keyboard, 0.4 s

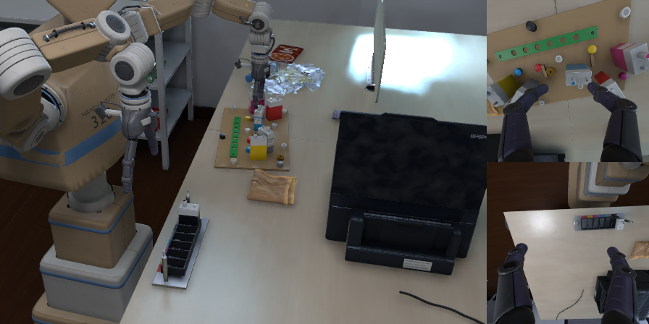R -201 708 1061, 0 100 0, 25 0 97, 126, tips 0 -74 146, 0 74 147. L 72 963 1876, 0 100 -1, 23 1 97, 64, tips 0 40 146, 0 -40 147. Base. Camera 1094, 1 55 84, 100 -2 0

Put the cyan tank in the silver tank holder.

L> d3 w7 q1 x1
